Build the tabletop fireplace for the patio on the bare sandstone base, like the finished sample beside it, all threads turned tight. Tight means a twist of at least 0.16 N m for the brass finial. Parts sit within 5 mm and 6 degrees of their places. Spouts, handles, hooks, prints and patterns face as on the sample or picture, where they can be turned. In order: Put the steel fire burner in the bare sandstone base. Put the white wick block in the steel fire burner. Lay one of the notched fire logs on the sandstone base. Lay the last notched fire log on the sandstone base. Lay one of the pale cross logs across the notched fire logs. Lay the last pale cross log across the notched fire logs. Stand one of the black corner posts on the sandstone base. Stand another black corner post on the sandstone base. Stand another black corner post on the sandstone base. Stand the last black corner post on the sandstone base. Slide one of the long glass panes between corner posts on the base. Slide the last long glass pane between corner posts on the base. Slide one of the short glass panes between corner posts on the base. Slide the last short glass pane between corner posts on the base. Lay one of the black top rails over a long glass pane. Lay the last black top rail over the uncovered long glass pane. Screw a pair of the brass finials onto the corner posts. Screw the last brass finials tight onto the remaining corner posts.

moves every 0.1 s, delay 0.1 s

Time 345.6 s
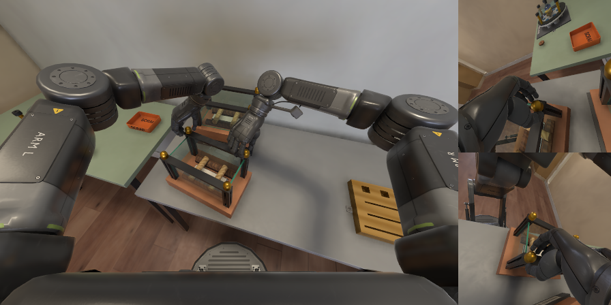C553 R517608337500600500428499430031t515524624i522570626m504570625r487570622l472572609e592553309 L461608366500600500597500524031t515476625i521430625m504430626r487430622l473428610e434542316 E500551

hold
hold
hold
hold
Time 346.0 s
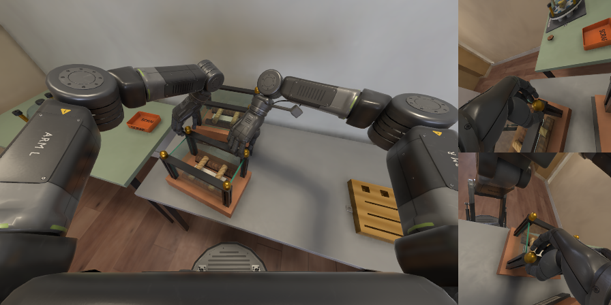C553 R517608337500600500428500431031t515524624i522570626m504570625r487570622l472572609e592553310 L461608367500600500595500531031t515476625i521430625m504430626r487430622l473428610e437543316 E500551

hold
R500500498
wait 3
Rt500505500i499494500m500495500r500495500l500495500 L499500499t500494500i500503501m500505500r500505500l500504500
R499500500t500506500 L499501499t500493500m500506500
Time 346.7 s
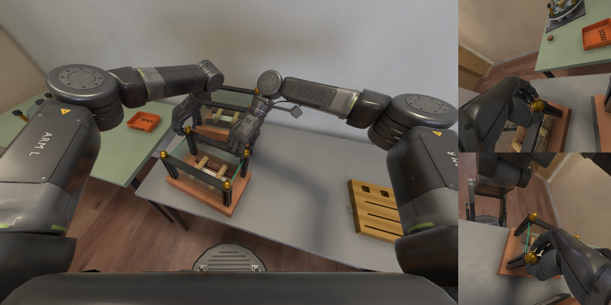C553 R517608337500600500428500431031t515524624i522570626m504570625r487570622l472572609e592553310 L461608367500600500595500531031t515476625i521430625m504430626r487430622l473428610e437543316 E500551

Rt500506500i500494500m500495500r500495500l500495500 Li500504500m500506499r500505500l500504500
Rt499500500i500499500m500495500r500495500l500495500 Lt500499500i500507500m500506500r500506500l500506500
R500499499m500495500r500495500l500495500 Lm500501500r500505500
Ri500499499m500495500r500495500l500495500 Li500506500r500506500l500506499
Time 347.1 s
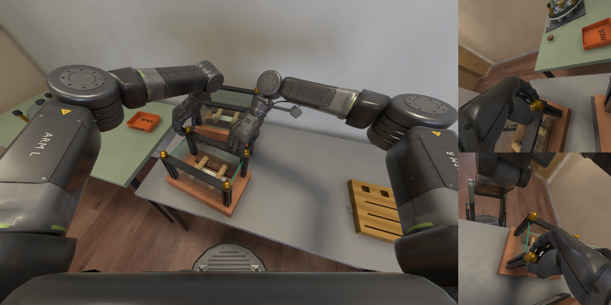C553 R517608337500600500428500431022t515527625i521566626m504563626r487563622l472565609e592554310 L461608367500600500595500531021t515472625i521436626m504437626r487437622l473435610e436544316 E500551

Rm500494500r500495500l500495500 Lt501492498i500502499m500501499r500504500l500505499
R500499499500501500500t500505499i500496499m500499499r500496500 L500499499500501500500t501485496i499504498m500504498
R500499499500507500500t501510498i500494499m500499499 L500499499500507500500t501486496
R500499499500515500500t501512497i500493499 L500499499500516500500t501487497i499506498
